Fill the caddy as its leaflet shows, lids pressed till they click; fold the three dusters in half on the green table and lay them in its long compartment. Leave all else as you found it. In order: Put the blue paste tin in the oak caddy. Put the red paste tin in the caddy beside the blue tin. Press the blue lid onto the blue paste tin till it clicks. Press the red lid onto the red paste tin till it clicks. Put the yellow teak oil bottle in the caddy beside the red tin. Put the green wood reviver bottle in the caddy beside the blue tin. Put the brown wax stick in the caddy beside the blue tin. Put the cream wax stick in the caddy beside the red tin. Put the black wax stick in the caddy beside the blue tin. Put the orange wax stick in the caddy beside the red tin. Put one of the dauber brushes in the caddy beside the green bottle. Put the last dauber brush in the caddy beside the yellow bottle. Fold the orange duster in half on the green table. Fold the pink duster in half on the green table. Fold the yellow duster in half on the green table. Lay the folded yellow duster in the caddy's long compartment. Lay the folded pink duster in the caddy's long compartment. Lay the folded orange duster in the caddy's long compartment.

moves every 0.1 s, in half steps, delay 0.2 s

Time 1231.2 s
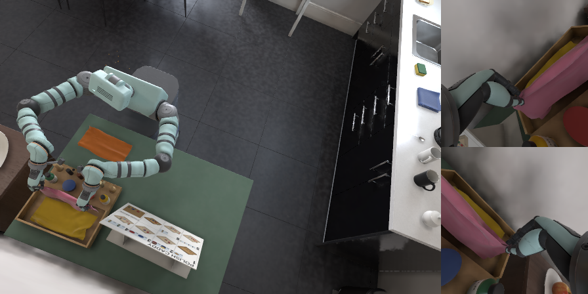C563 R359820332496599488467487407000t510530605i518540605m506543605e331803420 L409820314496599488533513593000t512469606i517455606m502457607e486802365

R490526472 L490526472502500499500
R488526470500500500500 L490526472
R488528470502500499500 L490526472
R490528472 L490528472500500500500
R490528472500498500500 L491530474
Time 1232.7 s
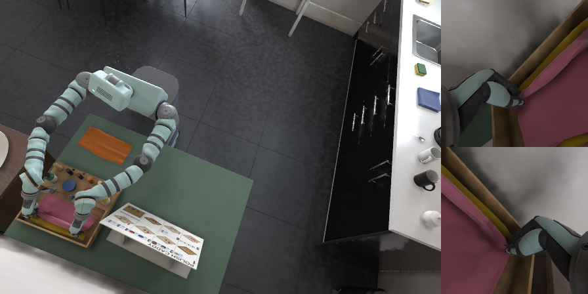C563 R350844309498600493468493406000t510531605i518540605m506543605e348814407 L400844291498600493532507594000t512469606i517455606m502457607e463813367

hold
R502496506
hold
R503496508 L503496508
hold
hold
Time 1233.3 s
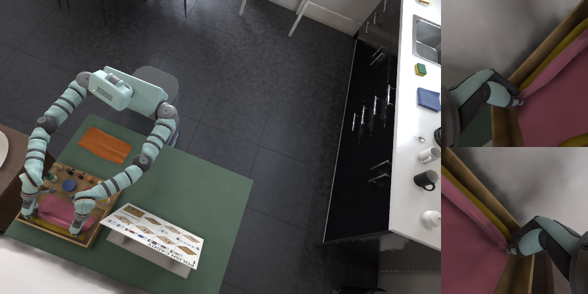C563 R350844308498600493468493406000t510531605i518540605m506543605e349814407 L400844291498600493532507594000t512469606i517455606m502457607e463813368

R502496506
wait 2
Rt505528487i498485492m498492495 Lt503470486i499518491m502511493
Rt504515494i499497497m498500498 Lt502484493i500507496m501501496
Rt503498498i500512501m499510500 Lt501502498i500494499m501489500
Rt503492499i500516501m500513500 Lt500509499i500490499m501487499
Rt503489500i500514500m500512501 Lt500511499i500489499m502489499
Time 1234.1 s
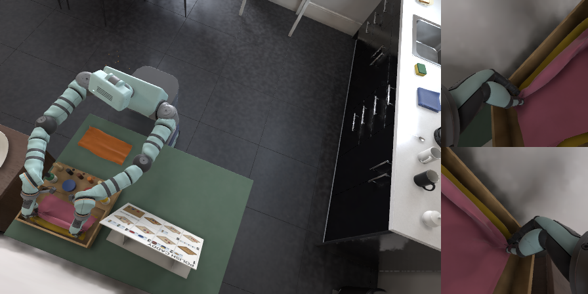C563 R350844309498600493468493406000t510531605i518541605m503543605e348814407 L400844292498600493532507594000t512468606i517454606m501457606e463813368

Rt501492501i500507500m500506501 Lm501495499
Rt500497501i500501500 Lt500503500i500497500
Ri500499500 Li500500501
Rm500499500 Li500501501m500501500
Lt500499500
hold
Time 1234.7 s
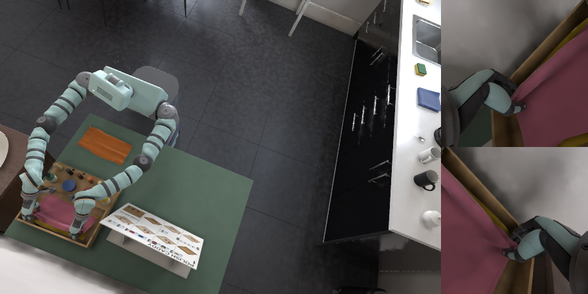C563 R350844309498600493468493406021t513522605i518556606m504556605e348814407 L400844292498600493532507594022t513478604i518443605m504444605e463813368

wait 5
R502492506 L504492507
R503486508 L504488507
R503478508 L503478508
R503472508 L503472508
R503468508 L504470507
R503468508 L504468507
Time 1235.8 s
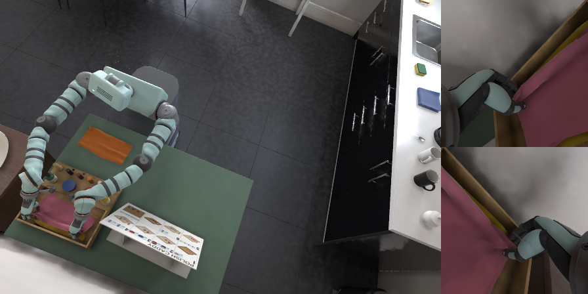C563 R351842309498600493468493406020t513523605i518556605m504555605e349813407 L400842292498600493532507594020t513477604i518444606m504445605e463812368

R503472508500502500500 L503470509
R503476508 L503476509
R503480508 L504482507
R502486506 L504488505
hold
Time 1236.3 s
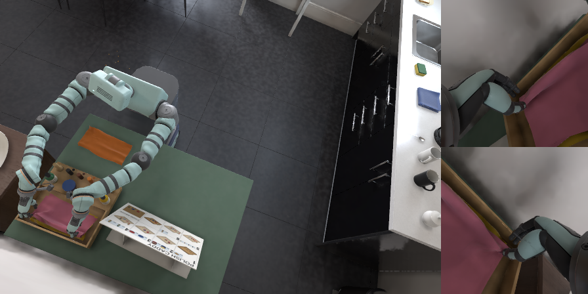C563 R351835310498600494467493406020t513523605i518556605m504555605e350809407 L401835292498600493532507594020t513477604i518444606m504445605e462808369

hold
hold
hold
R504486511t500498500i500502500m500502500 L506486511t500503500i500497500m500497500
R505472515t500495500i500505500m500505500 L507472514t500505500i500495500m500495500
R508450523 L510450522500502500500
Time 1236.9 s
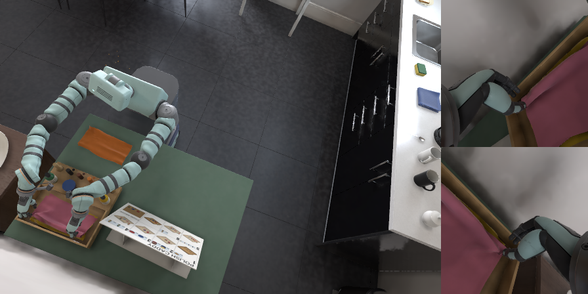C563 R351833309498600494467493406020t513523605i518556605m504555605e351809407 L401833292498600493532507594020t513477604i518444606m504445605e461808369

R511434532 L513432532
R512430542e484468514 L516430541e523470500
R517438549 L517440549500502500500e535474497
R521454561 L521452561
R522468571 L524470570503500501500
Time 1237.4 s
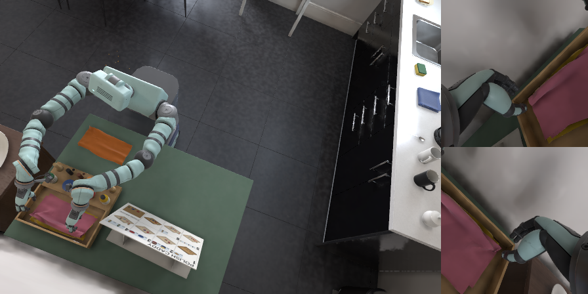C563 R353820316498600493467493406030t513518605i518561605m504560605e346803410 L403820298498600493533507594030t512482604i518439606m504440605e467802368

R523480574 L525482574
R524490576 L526490578
R523494579504500499500 L527494579504500499500
R523496579 L526496578
R524496576 L526496576
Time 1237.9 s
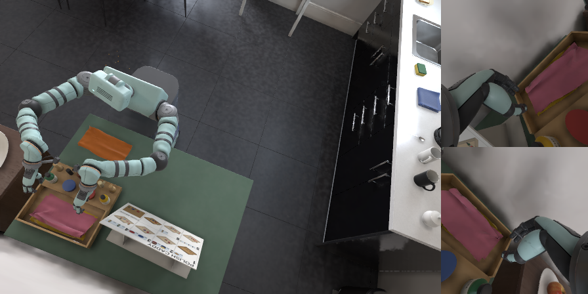C563 R358813332497600492467492406030t513518605i518561605m504560605e333800419 L408813314497600492534508594030t512482604i518439606m504440605e484799366

R524494576 L526496576504500499500
R525494578 L526494578
R524496576504500499500 L524494576504498499500
R523494568 L521494569
R519494557504498499500 L520496559
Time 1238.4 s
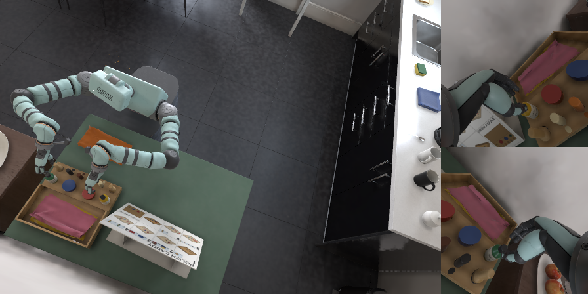C563 R365812355497600493467492406030t513518605i518561605m504560605e323796430 L416812338498600493533507594030t512482604i518439606m504440605e496794368

R514496542 L514498542
R509498526504500499500 L507496525
L505496513
L502498506
hold
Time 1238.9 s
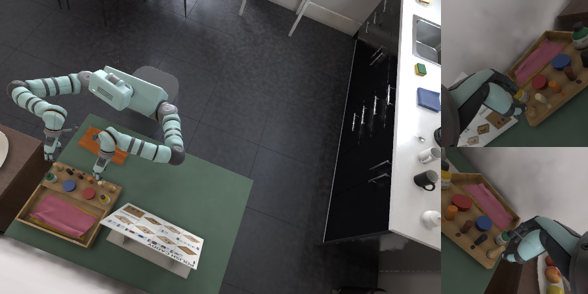C563 R369812369498600494468494406030t513518605i518561605m504560605e320792436 L420812351498600494533506594030t512482604i518439606m504440605e501789371

R501496504
hold
hold
R502498499 L500496500
L498496501
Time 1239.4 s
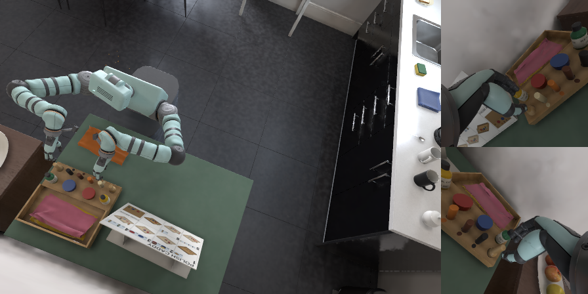C563 R369812369498600495467495406030t513518605i518561605m504560605e320792437 L420812351498600495533506594030t512482604i518439606m504440605e501789371

hold
L501496502
hold
R501496502
B497500500
B487499499
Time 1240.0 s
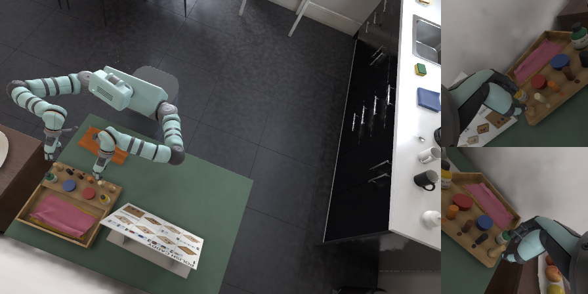C563 R369812369498600495467495406030t513518605i518561605m504560605e320792436 L420812351498600495533506594030t512482604i518439606m504440605e501789371

B474498499
B461498499
B451497498
B444497497
B441497497
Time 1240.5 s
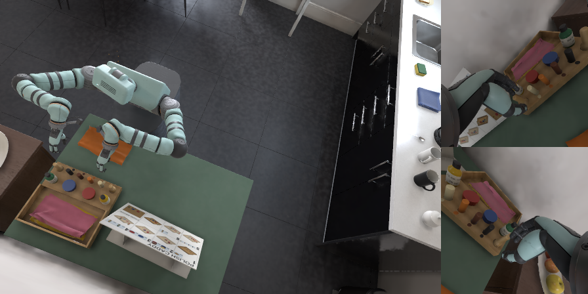C563 R371812379498600495467495406030t513518605i518561605m504560605e323791447 L422812361498600495533505594030t512482604i518439606m504440605e504789381

B442497498
B446497498
B453497498
B463498498
B476499499
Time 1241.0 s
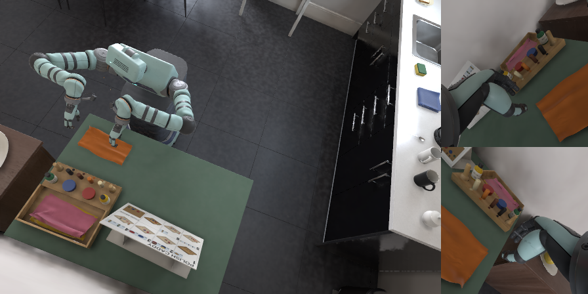C563 R380812413498600495466495406030t513518605i518561605m504560605e331792478 L431811395498600495534506594030t512482604i518439606m504440605e511789411

B489499500
hold
hold
hold
hold
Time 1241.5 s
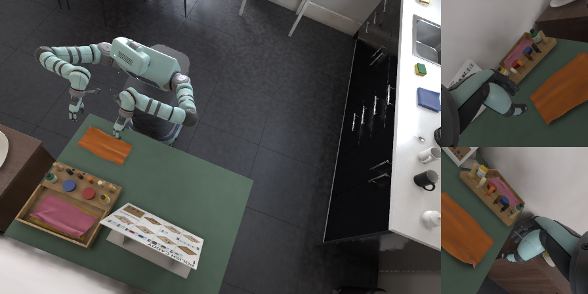C563 R382812421498600496466495406030t513518605i518561605m504560605e334792489 L432812402498600495534505594030t512482604i518439606m504440605e513790421

hold
hold
hold
hold
hold
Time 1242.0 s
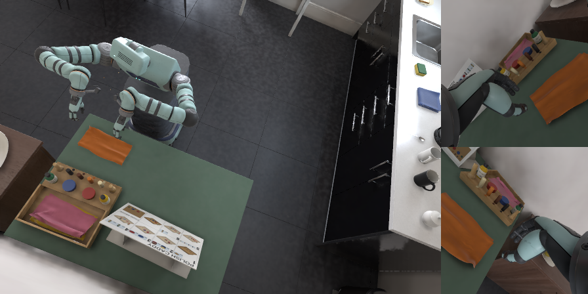C563 R382812421498600495466495406030t513518605i518561605m504560605e334792490 L433812403498600495534506594030t512482604i518439606m504440605e514789421

R504504505 L503504503
R504516505 L504516505
R506532504 L506532504502500499500
R509544508502502499500 L508546504502502499500
R511550509 L508552506502502499500
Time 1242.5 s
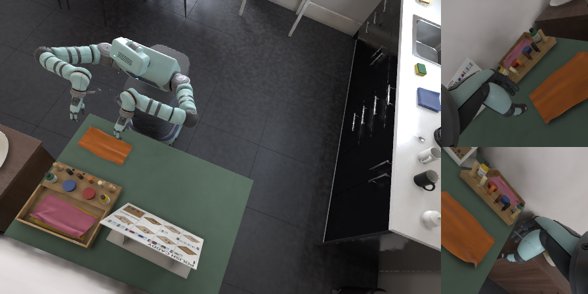C563 R382815422498600495466495406030t513518605i518561605m504560605e334793490 L433815403498600495534506594030t512482604i518439606m504440605e514790421

R511550509502502499500 L508552506
R511552509 L508552506502502499500
R511552509 L508552506
R510550509502500499500 L508552506
R510550509502502499500 L508552506502500499500
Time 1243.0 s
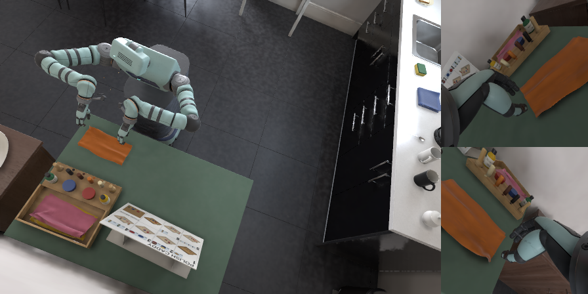C563 R385830424498600496465496407030t513518605i518561605m504560605e333798489 L435830404499600497536504593030t512482604i518439606m504440605e518797419

R509550508502502499500 L506552506502502499500
R509550508 L506552504502502499500
R506546504 L503546503
R503540503 L501538504
R501526502 L501526502
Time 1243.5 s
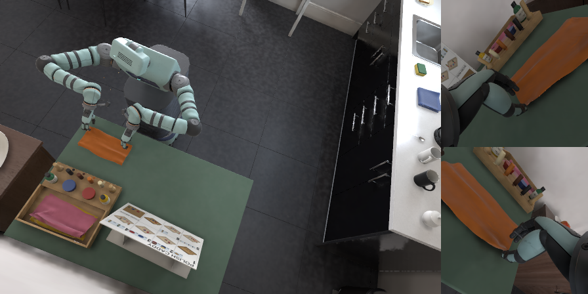C563 R387845425499600498464498407030t513518605i518561605m504560605e332804487 L437846405499600498537502593030t512482604i518439606m504440605e520805418

R499514503 L501514502
R501504502 L501506504
hold
L501496502
hold
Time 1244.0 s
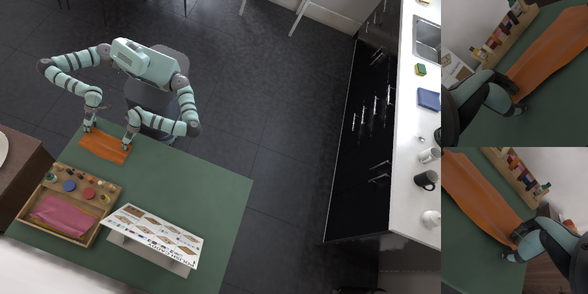C563 R387851425499600498464498407030t513518605i518561605m504560605e331808486 L437851405499600498537502593030t512482604i518439606m504440605e520810417

Rt500505500i500497500m500497500
R501500504t500507500i500495500m500495500
Ri500495500m500495500
R501498502t500506500i500495500m500494500
Rt500505500i500495500m500494500
Rt500505500i500495500m500494500
Rt500505500i500494500m500494500
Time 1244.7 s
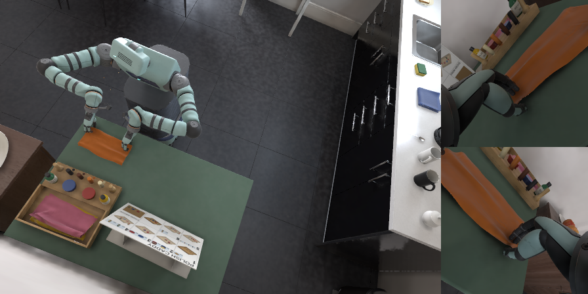C563 R387851425499600498464498407019t513524605i518556605m504556605e331809486 L437851405499600498537502593030t512482604i518439606m504440605e520810417

Rt500505500i500494500m500494500
Rt500506500i500494500m500494500
Rt500506500i500494500m500494500
Rt500507499i500494499m500494499
Rt500509499i500492498m500492499
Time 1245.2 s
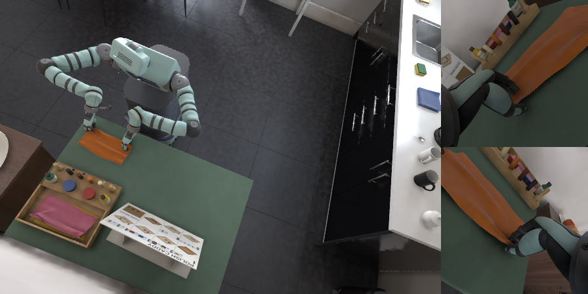C563 R387851425499600498464498407002t513532605i518547606m504546606e331809486 L437851405499600498537502593030t512482604i518439606m504440605e520809417

Rt500510497m500495498
Rt501521492i499487495m501492495
Rt503533486i497480491m501487493
Rt503536484i496478489m501485492
hold
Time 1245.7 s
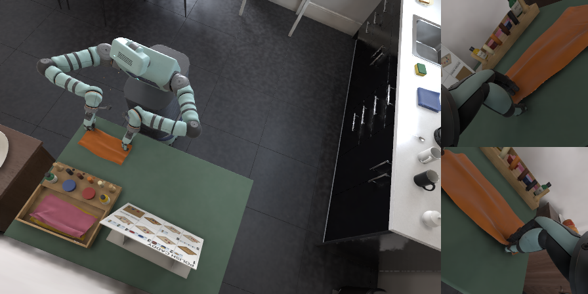C563 R387851425499600498464498407000t513532606i519544606m503544607e331809486 L437851405499600498537502593030t512482604i518439606m504440605e520810417

hold
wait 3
L501498502
L501500502
hold
hold
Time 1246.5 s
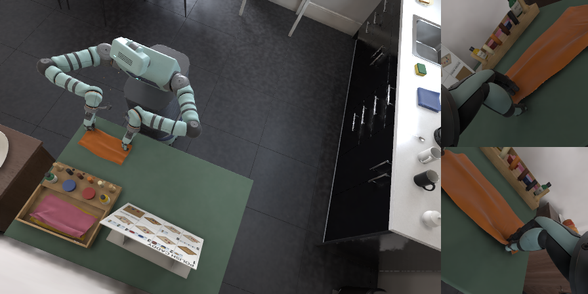C563 R387851425499600498464498407000t514533606i519544606m504545608e331809486 L437851405499600498537502593030t512482604i518439606m504440605e520810417

L501498502
L501500502
hold
hold
hold
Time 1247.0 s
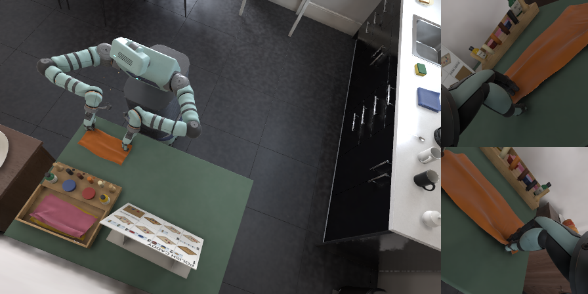C563 R387851425499600498464498407000t514533606i519544606m504545608e331809486 L437852405499600498537502593030t512482604i518439606m504440605e521810417

Lt500495500i500506500m500505500
hold
Lt500495500i500506500m500505500
Lt500496500i500507500m500505500
Lt500496500i500507499m500505500
Li500507499m500505500
L501500502t500496500i500507500m500505500
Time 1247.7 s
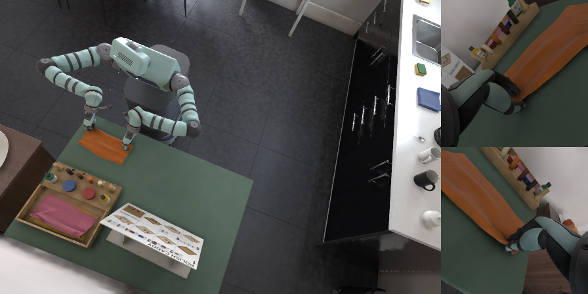C563 R387851425499600498464498407000t514533606i519544606m504545608e331809486 L437852405499600498537502593017t513476604i518447606m504446605e521810417

Lt500496500m500505500
Lt500495500i500506500m500506500
Lt500494500i500507499m500506500
Lt500494500i500507498m500501499
Lt500493499i500506498
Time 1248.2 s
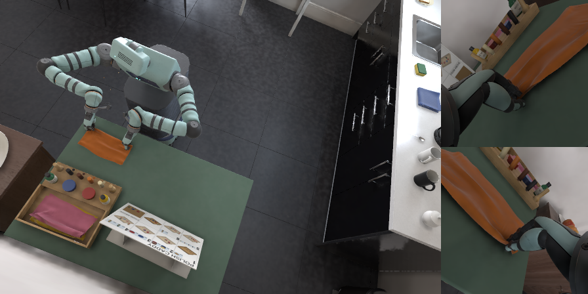C563 R387851425499600498464498407000t514533606i519544606m504545608e331809486 L437852405499600498537502593008t513473605i518454606m504450606e521810417

Lt500491497i499505498m500505498
Lt501481493i498510496m500509498
Lt502472487i498516492m500511496
Lt503470486i499518491m500509496
hold
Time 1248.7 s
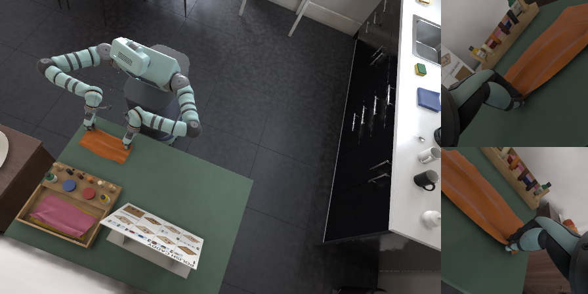C563 R387851425499600498464498407000t514533606i519544606m504545608e331809486 L437852405499600498537502593001t513471605i516460605m504455605e521810417

hold
Li498518490m501505497
L501500502t503471486
hold
L501498502
hold
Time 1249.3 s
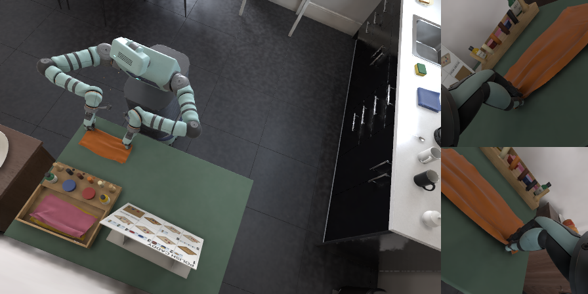C563 R387851425499600498464498407000t514533606i519544606m504545608e331809486 L437852405499600498537502593000t513470605i518459605m503460603e521810417

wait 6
L501500502
hold
hold
R500496500 L500496500
R500492500 L500490500
R500484500 L500482500498500501500
R500476500498500501500 L499472498m501505498
R501474497496500501500 L500468500498500501500
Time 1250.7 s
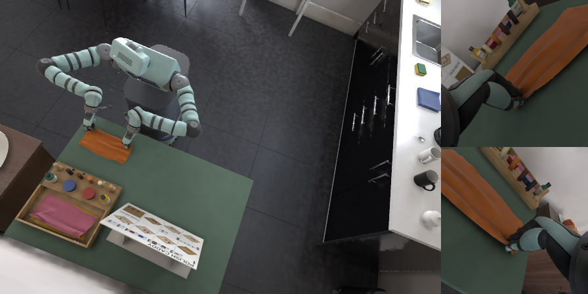C563 R387850425499600498464498407000t514533606i519544606m504545608e331808486 L437851405499600498537502593000t513469605i518459605m503460603e520810417

R501474497 L500470500498500501500
R499476498498502501500 L499474498496500501500
R499480498 L497478499
R500486500497500499500 L498482501
R501490502 L500488500
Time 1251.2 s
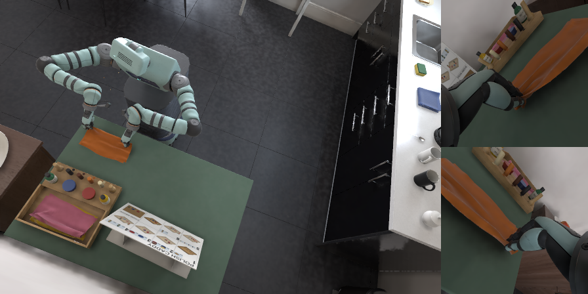C563 R387844424498600496463496407000t514533606i519544606m504545608e332805486 L437844404498600496537505593000t513469605i518459605m504461603e520806418

hold
L501496502
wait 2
R501494502 L501494502
R502488499 L500488500
R501480496499500503500 L499482498498498501500
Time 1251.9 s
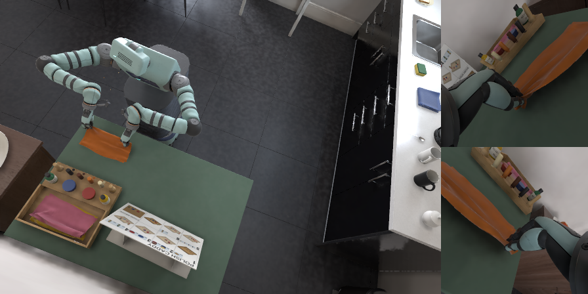C563 R387843424499600495463495407000t514533606i519544606m504545608e332804487 L436843404498600495537505593000t513469605i518459605m504461603e520805418

R498476494 L499476496
R498474494498500501500 L499474496496500501500
R498472494498500501500 L497474497
R500472494496500501500 L496474495498500501500
R500474494 L498474494498500501500
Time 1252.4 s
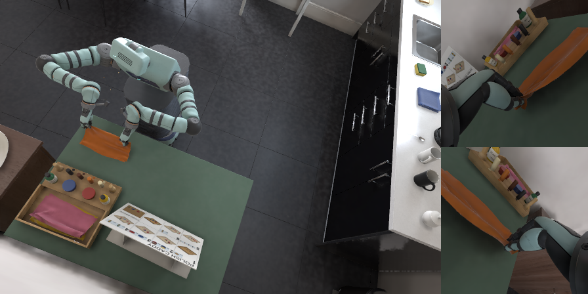C563 R387839422498600495463494407000t514533606i519544606m504545608e333802486 L436839403498600494536506593000t513469605i518459605m504461603e520803418

R498476494 L499474496496500501500
R499480496499500503500 L499478498
R499484498 L500484500
R499490498 L500490500
R500494500
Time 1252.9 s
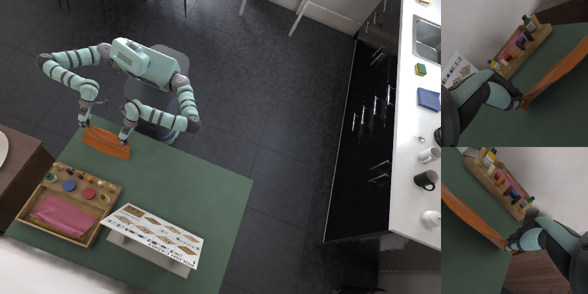C563 R386832420497600493463492407000t514533606i519544606m504545608e334799486 L435832401497600492536509593000t513469605i518459605m504461603e519800419

hold
hold
R500490500498498501500 L500488500
R499480496 L498478494498500501500
R496464489498500501500e506500492 L496466489496500501500
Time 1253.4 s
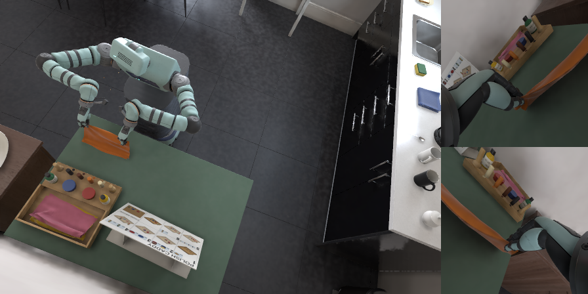C563 R386831419496600492464491407000t514533606i519544606m504545608e334799486 L435831400497600492536509593000t513469605i518459605m504461603e519800419

R494452483496500499500 L495454485
R494448483496498499500 L494448483496498501500
R495446485494498502500 L493444486
R495446487 L494444489496500501500
R496444489496498501500 L497444491494500502500
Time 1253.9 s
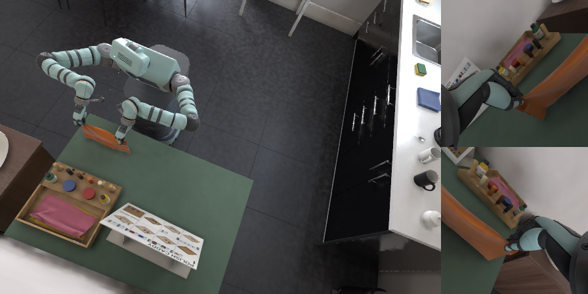C563 R384821415497599490464489407000t514533606i519544606m504545608e335797485 L434822396496599490536511593000t513469605i518459605m504461603e517797419

R495444491 L497444492
R494444494496500501500 L496444495496498501500
R496442493494500502500 L494444496496498501500
R496444493 L494444496496500501500
R496444495496500501500 L496444495496500501500
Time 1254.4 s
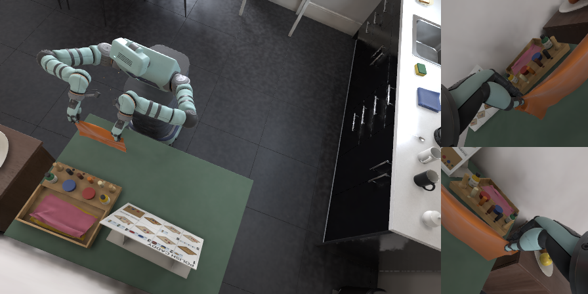C563 R382805412495599486466486407000t514533606i519544606m504545608e338791485 L432805393495599486534514593000t513469605i518459605m504461603e513790421

R496442495 L497444497496500501500
R496442495496498501500 L497442497496498501500
R496444495496498501500 L496444495496498501500
R496450495496500501500 L496450495
R496458495496500501500 L497456497496500501500
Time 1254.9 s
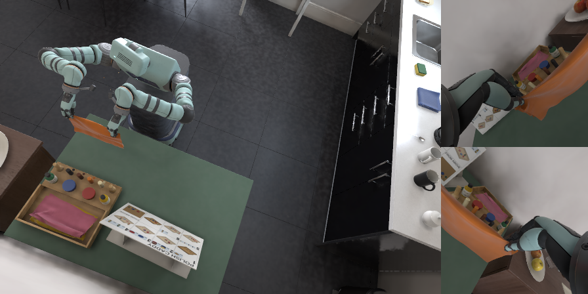C563 R381790409495599484467483407000t514533606i519544606m504545608e342785484 L430790391494599484534517593000t513469605i518459605m504461603e509784423

R499468498 L498468501
R500480500 L501480502
R501490502498500501500 L501488502
R501496502 L501494502498500501500
L501498502
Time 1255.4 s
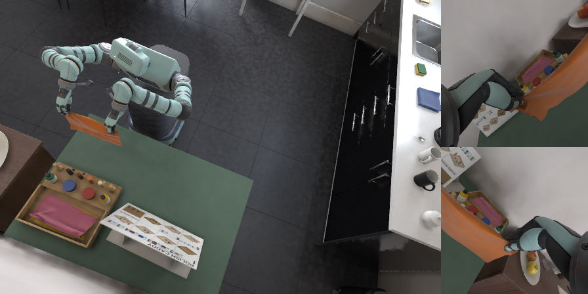C563 R380782408494598482467481408000t514533606i519544606m504545608e346782483 L430782390494598482534519592000t513469605i518459605m504461603e505780425

hold
hold
hold
hold
hold
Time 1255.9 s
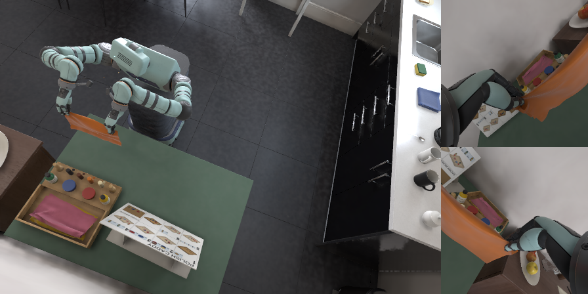C563 R380782408494598482467481408000t514533606i519544606m504545608e346782483 L430782390494598482534519592000t513469605i518459605m504461603e505780425

hold
hold
hold
B505500500
B514501500
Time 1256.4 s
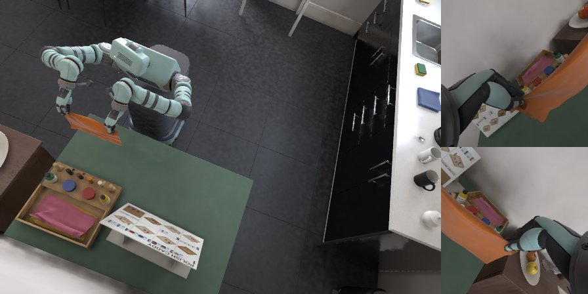C563 R380782408494598482467481408000t514533606i519544606m504545608e346782483 L430782390494598482534519592000t513469605i518459605m504461603e505780425

B525502500
B534502501
B542502501
B548502500
B551503500
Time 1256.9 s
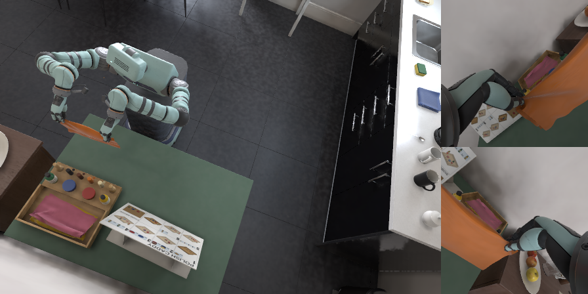C563 R378782398494598482467481408000t514533606i519544606m504545608e343782473 L427782380494598482533519592000t513469605i518459605m504461603e502780415

B552503501
B551503501
B547503501
B541502500
B534502500
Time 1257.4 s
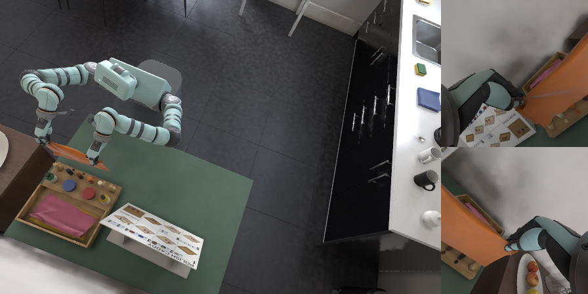C563 R369782368494598482467481407000t514533606i519544606m504545608e335782446 L418782350494598482533519592000t513469605i518459605m504461603e495780389

B524501500
B513500500
hold
hold
hold
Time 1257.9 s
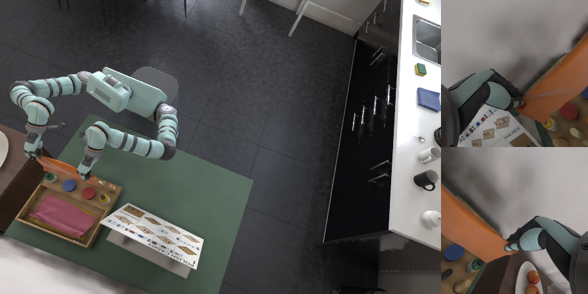C563 R365782355494598482467481407000t514533606i519544606m504545608e330781431 L414782337494598482533519592000t513469605i518459605m504461603e490780374

R499500498
hold
hold
hold
hold
